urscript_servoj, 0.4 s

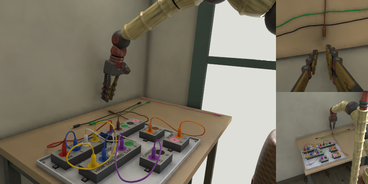R joints -9 46 7 67 -2 44 10, 839 126 73, 25 2 -97, -2 100 2, 22. Torso joints 140. Camera 107 736 316, 65 -73 -22, -74 -67 6
servoj([-0.1614, 0.8086, 0.1306, 1.1729, -0.0295, 0.7692, 0.1665])
rq_move(213)
set_torso([0.140])

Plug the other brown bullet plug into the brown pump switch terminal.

servoj([-0.1754, 0.8907, 0.1016, 1.0979, -0.0050, 1.0023, 0.1936])
